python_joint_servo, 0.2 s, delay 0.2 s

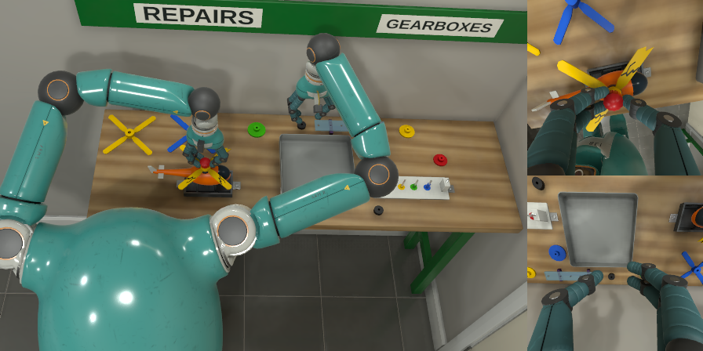R joints 150 109 -93 102 110 -110 -64, 424 -441 201, 0 0 -100, 0 100 0, 33, tips 0 -26 145, 12 25 146, -12 25 146. L joints 152 18 -86 86 -60 81 -12, 349 -177 118, 0 0 -100, -32 -95 0, 17, tips 0 17 145, 12 -16 146, -12 -18 146. Torso joints 323. Base. Camera -440 -170 1342, 51 -10 -85, -9 -99 7
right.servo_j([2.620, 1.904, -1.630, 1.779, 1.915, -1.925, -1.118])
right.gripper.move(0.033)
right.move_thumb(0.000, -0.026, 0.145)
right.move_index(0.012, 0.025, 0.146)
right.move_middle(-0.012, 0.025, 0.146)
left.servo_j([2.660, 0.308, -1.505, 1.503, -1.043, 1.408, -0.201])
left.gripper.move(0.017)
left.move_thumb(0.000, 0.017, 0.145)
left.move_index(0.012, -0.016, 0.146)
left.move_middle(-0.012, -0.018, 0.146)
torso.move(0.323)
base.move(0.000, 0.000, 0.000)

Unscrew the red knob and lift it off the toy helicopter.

right.servo_j([2.619, 1.905, -1.631, 1.781, 1.914, -1.923, -1.118])
left.servo_j([2.701, 0.313, -1.557, 1.506, -0.997, 1.368, 0.670])
left.gripper.move(0.002)
left.move_thumb(0.000, -0.003, 0.136)
left.move_index(0.012, -0.002, 0.141)
left.move_middle(-0.012, 0.000, 0.139)
